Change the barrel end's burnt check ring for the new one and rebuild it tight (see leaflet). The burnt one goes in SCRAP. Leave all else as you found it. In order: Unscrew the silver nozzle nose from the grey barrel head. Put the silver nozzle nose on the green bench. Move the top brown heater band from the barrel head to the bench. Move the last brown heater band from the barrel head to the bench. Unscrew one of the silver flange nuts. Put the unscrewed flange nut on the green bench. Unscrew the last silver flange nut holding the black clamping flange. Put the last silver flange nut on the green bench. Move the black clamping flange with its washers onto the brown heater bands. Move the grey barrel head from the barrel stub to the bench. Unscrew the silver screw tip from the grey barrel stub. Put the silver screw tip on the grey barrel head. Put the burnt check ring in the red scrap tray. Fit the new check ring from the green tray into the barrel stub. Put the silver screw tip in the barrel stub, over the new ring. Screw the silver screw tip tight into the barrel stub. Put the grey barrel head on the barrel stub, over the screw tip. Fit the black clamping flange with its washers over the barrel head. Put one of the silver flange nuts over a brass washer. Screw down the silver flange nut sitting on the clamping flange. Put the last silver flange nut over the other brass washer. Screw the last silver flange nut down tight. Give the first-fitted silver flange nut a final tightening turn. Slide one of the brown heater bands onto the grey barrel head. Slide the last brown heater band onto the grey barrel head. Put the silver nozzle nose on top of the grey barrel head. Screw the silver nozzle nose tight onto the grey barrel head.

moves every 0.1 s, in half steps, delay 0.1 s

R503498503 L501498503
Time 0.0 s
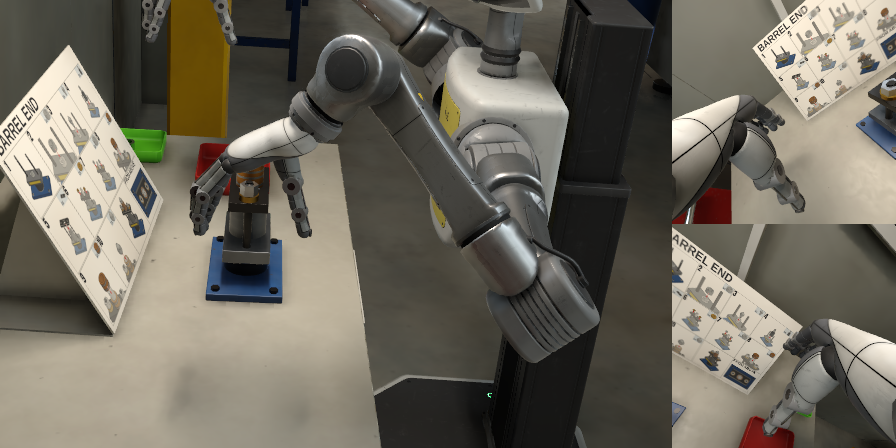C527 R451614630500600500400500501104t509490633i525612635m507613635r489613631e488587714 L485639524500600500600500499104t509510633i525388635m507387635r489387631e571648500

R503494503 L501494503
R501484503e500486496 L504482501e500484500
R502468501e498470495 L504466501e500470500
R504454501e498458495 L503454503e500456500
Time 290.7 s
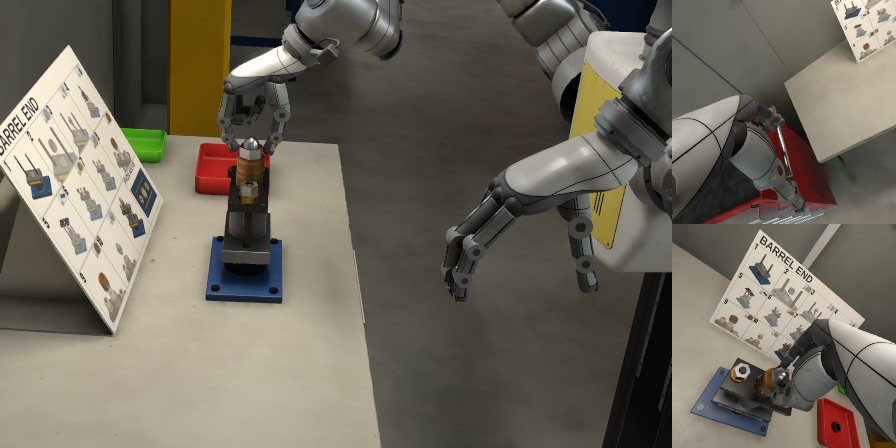C527 R479638583500600500400500506017t515527634i516574636m507547580r489544571e532552661 L549611449500600500599500514104t509510633i525388635m507387635r489387631e638619438

Rt501504500i500495500
Rt500499500i500495500
Rt501506498i501493498
Rt502520494i503481493m500500497r500500497
Rt503532488i505470487
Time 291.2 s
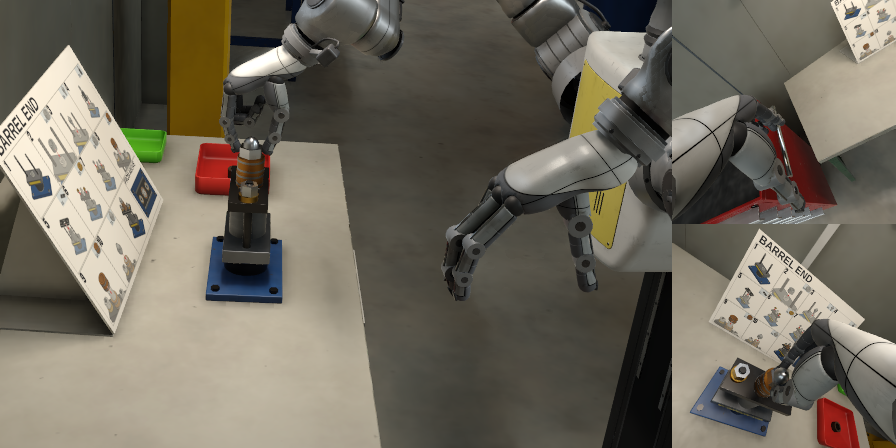C527 R479638583500600500400500506014t515528634i517571636m507547580r489544571e532552661 L549611449500600500599500514104t509510633i525388635m507387635r489387631e638619438

Rt504535487i506468486m500500496r500500497
R502498501500504500500t504534487i504468486m500500497r500500497
R502498501500518500500t503533487m500500497r500500497
R503498503500536500500t504534487m500500497r500500497
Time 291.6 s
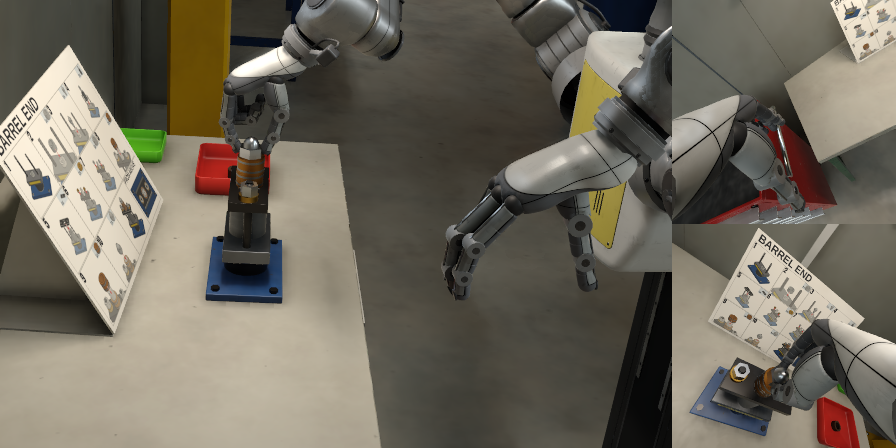C527 R479638583500600500400500509012t515530634i517569635m507548575r489544567e532552659 L549611449500600500599500514104t509510633i525388635m507387635r489387631e638619438

R502498501499546502500t504534487m500500497r500501497e503490443
R502498501499550502500t504534487m500500497r500501497
R502498501500550500500t504534486m500500497r500501497
R501498503502546501500t504534486m500500497r500501497
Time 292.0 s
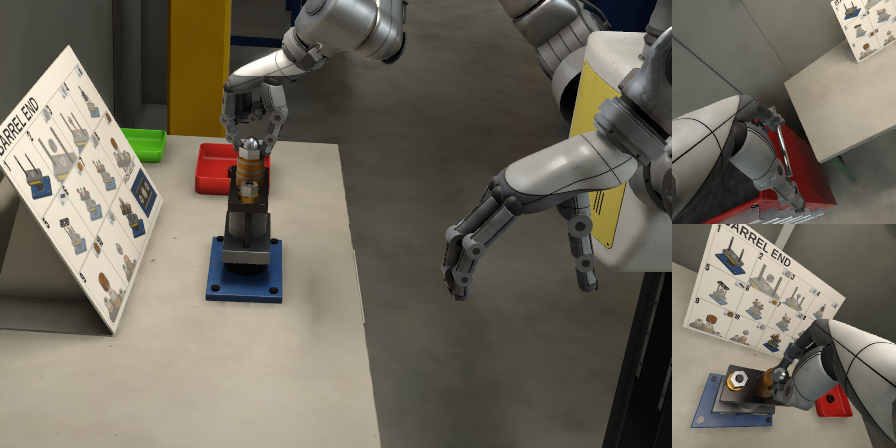C527 R479638583500600499408500540012t515530634i518569635m507548572r489545563e532550649 L549611449500600500599500514104t509510633i525388635m507387635r489387631e638619438

R503498503502530501500t504534486m500500497
Rt504534486m500501498r500501498
R503498503500506500500t505535486i503469486m500501498r500501499
Rt505535486
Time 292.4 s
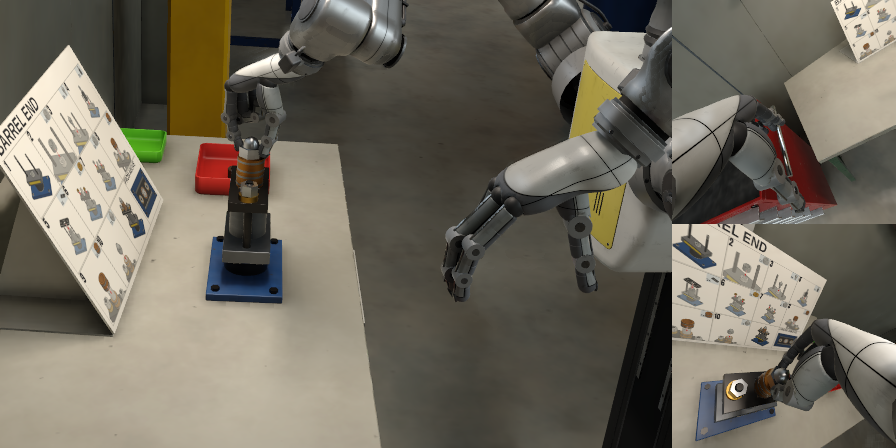C527 R479638583500600500416500554013t515529634i519569635m507548568r489546560e532550646 L549611449500600500599500514104t509510633i525388635m507387635r489387631e638619438

Rt505535486r500501500
Rt505535486
R501498503500500500500t504527491i502476491
R501498503500484500500t501509498i500492498
R501498503500470500500t500499500i499500500r500499500e499500523
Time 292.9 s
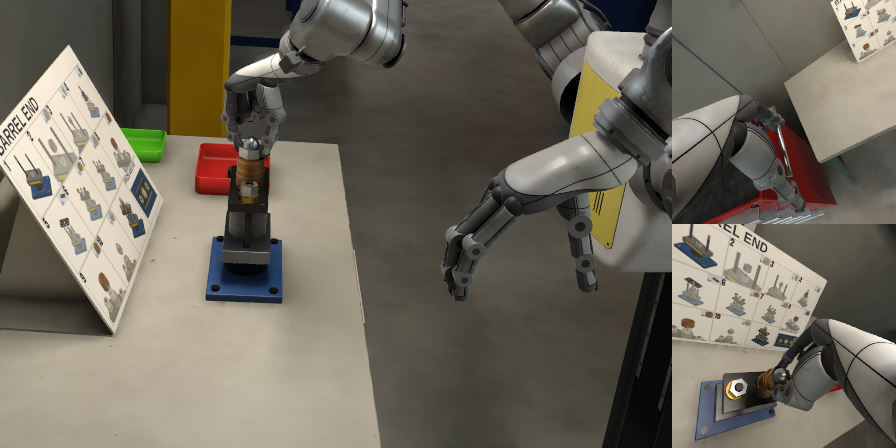C527 R479638583500600500413500549014t515529634i521569635m507549567r489547560e532550647 L549611449500600500599500514104t509510633i525388635m507387635r489387631e638619438

R501498503500478500500i499501500
R503498503500492500500t500499500
Ri500501500
R502498501t499497500i500502500
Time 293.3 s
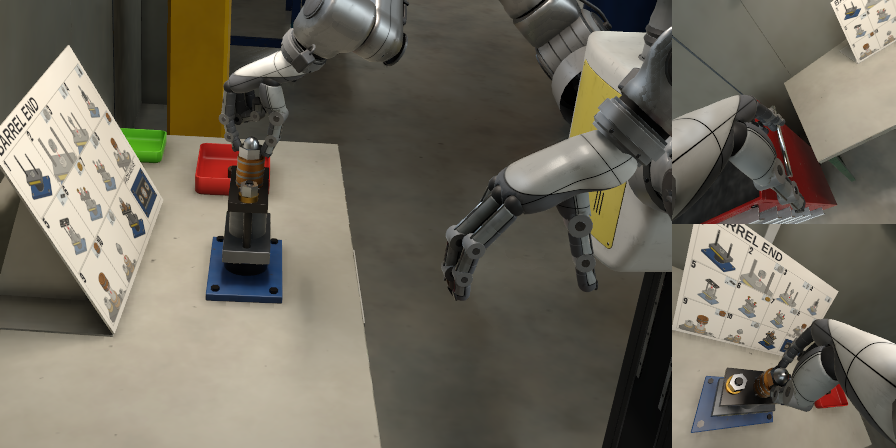C527 R479638583500600501408500540017t515527634i519572636m507549567r489546560e533550650 L549611449500600500599500514104t509510633i525388635m507387635r489387631e638619438

Rt499493500i499507500m500499504r500499503
Rt499495500i498508500m500498507r500499506
Ri498506500m500498508r500498508
Ri498502500m500499507r500499506
Rm499500506r500499505
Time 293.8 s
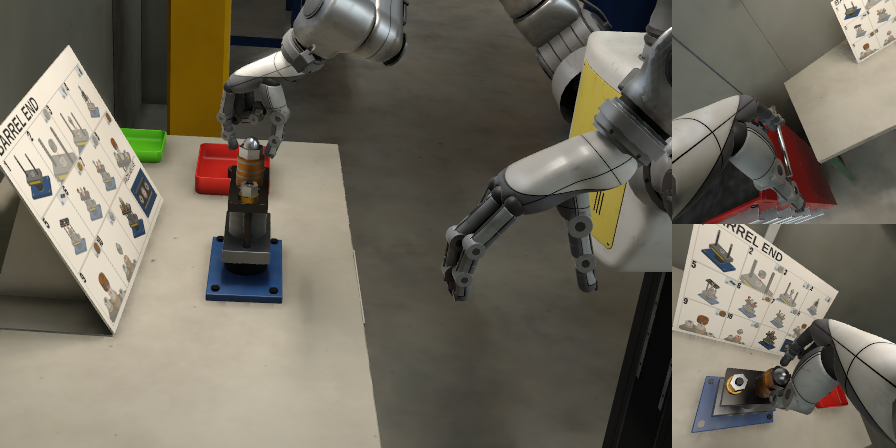C527 R479638583500600501408500540025t514522634i517580636m507546575r489544567e533550650 L549611449500600500599500514104t509510633i525388635m507387635r489387631e638619438

Rt500501500
Rr500500502
R502498501m500501501
hold
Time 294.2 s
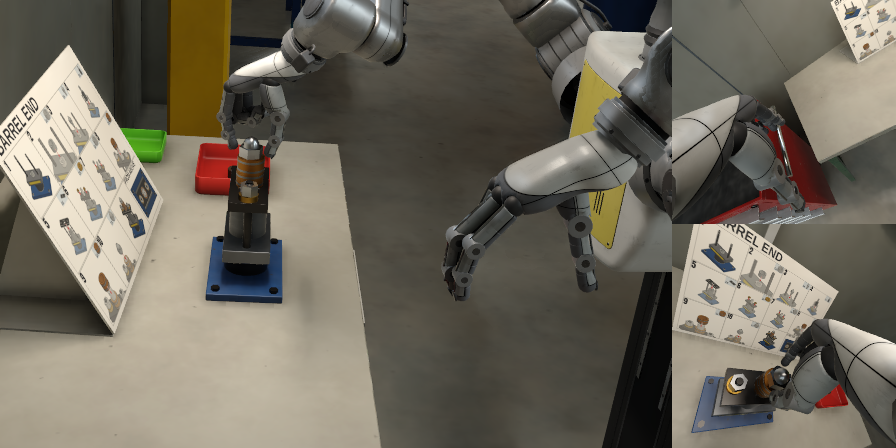C527 R479638583500600501408500540024t514522634i517580636m506546580r489544571e533550649 L549611449500600500599500514104t509510633i525388635m507387635r489387631e638619438

hold
hold
R501486503
R501474503
R503462503
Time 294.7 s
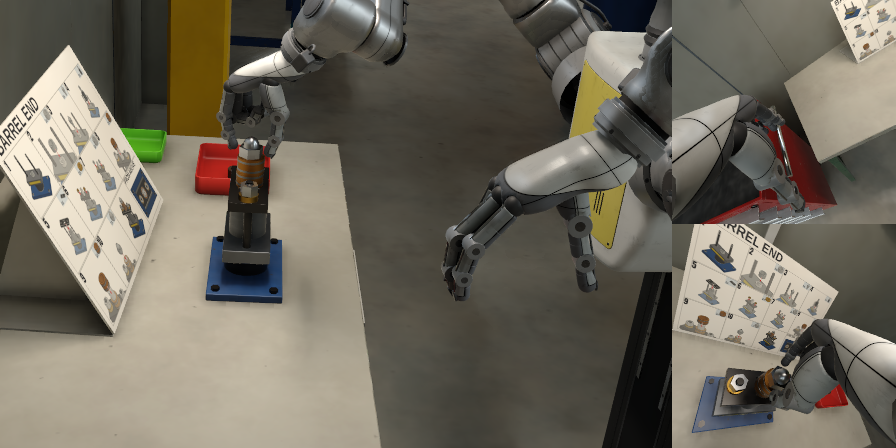C527 R479637583500600501408500540025t514522634i517580636m507547580r489544571e533549650 L549611449500600500599500514104t509510633i525388635m507387635r489387631e638619438

R507456505t500498500i500501500
R521442512500494500500t499495500i499505500
R542432525500488500500t499491500i500508500
R565428538500482500500t498489500i499511500e549460562
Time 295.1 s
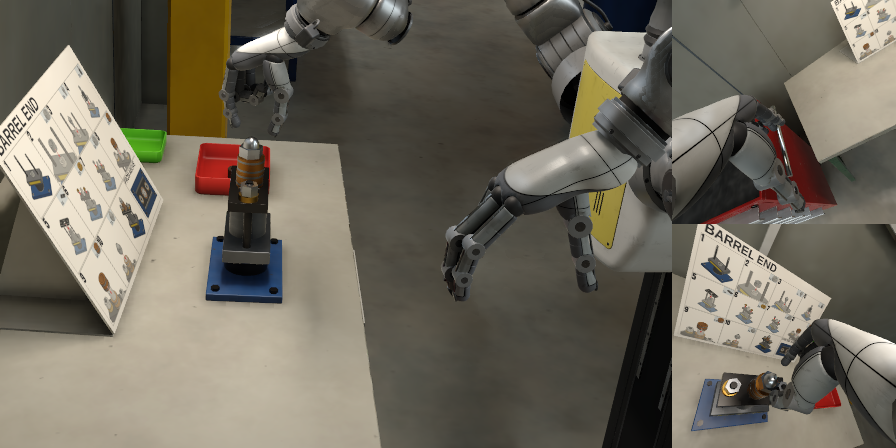C527 R481626584500600500407500537029t513520634i516582636m506547580r489544571e539544656 L549611449500600500599500514104t509510633i525388635m507387635r489387631e638619438

R579434546500482500500t498490500i500510500e556462571
R581442546500482500500e554470570
R571452543501484498500e548478564
R554466532501488498500
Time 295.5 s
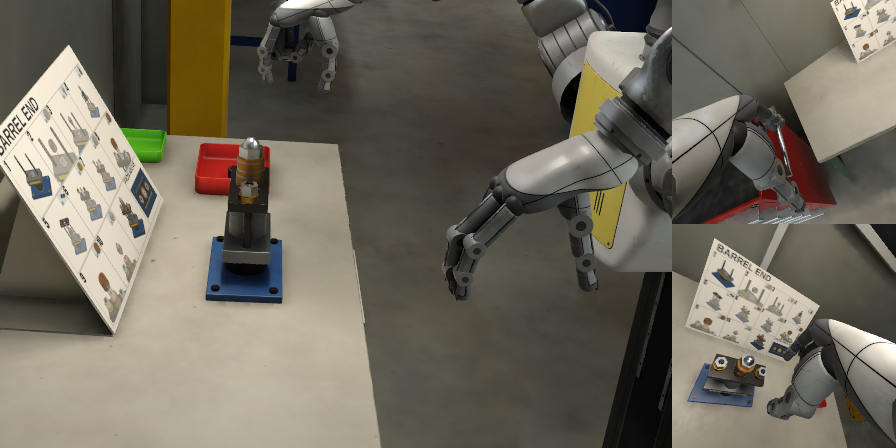C527 R497613593498600500403498525045t512509634i516593636m506547580r489544571e550537672 L550610449500600500599500514104t509510633i525388635m507387635r489387631e638619438

R537478521501492498500
R519490512
hold
hold
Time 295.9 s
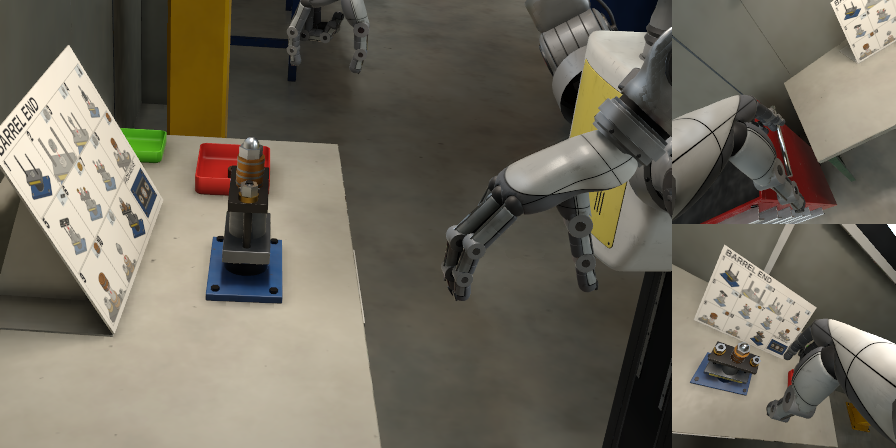C527 R503609597499600500402499520046t512508634i516594636m506547580r489544571e554536676 L549611449500600500599500514104t509510633i525388635m507387635r489387631e638619438

hold
hold
hold
hold
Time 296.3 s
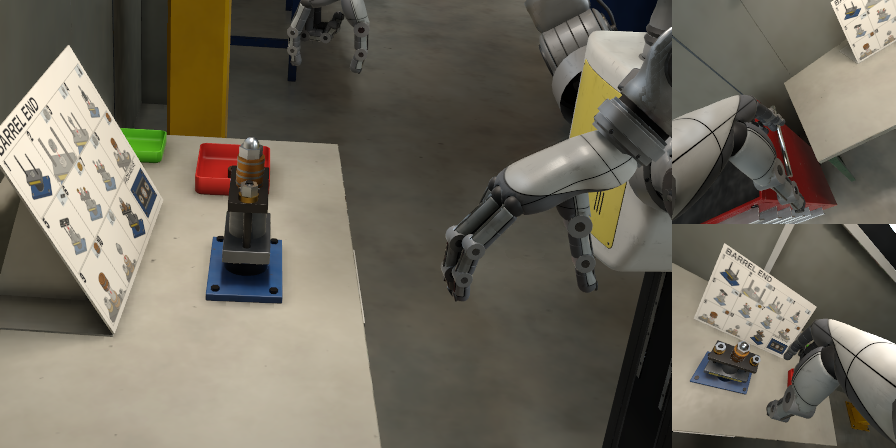C527 R503610597500600500402499520046t512508634i516594636m506547580r489544571e554536676 L549611449500600500599500514104t509510633i525388635m507387635r489387631e638619438

hold
hold
hold
hold
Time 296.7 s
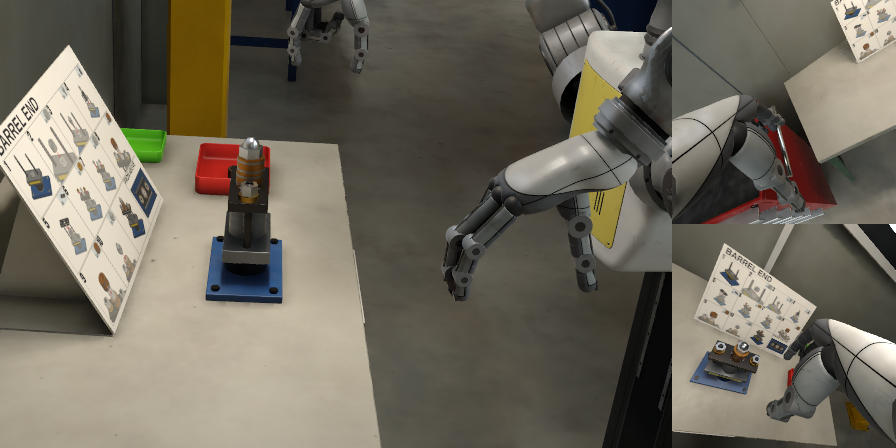C527 R503610597500600500402499520046t512508634i516594636m506547580r489544571e554536676 L549611449500600500599500514104t509510633i525388635m507387635r489387631e638619438

hold
hold
hold
hold
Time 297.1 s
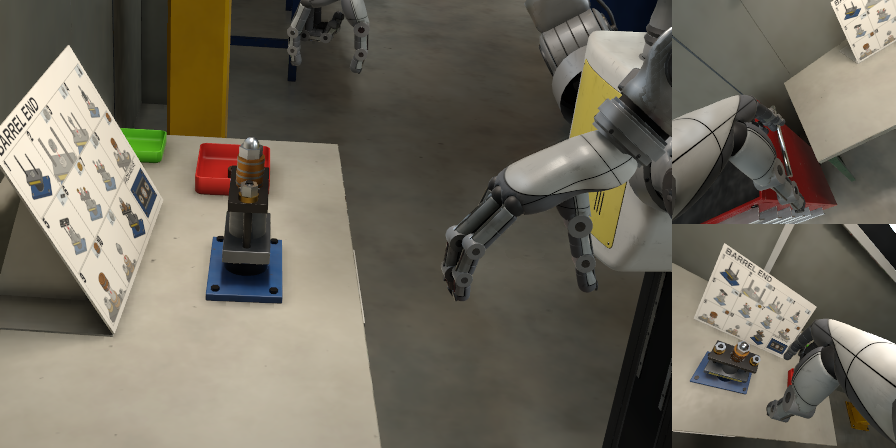C527 R503610597500600500402499520046t512508634i516594636m506547580r489544571e554536676 L549611449500600500599500514104t509510633i525388635m507387635r489387631e638619438

done
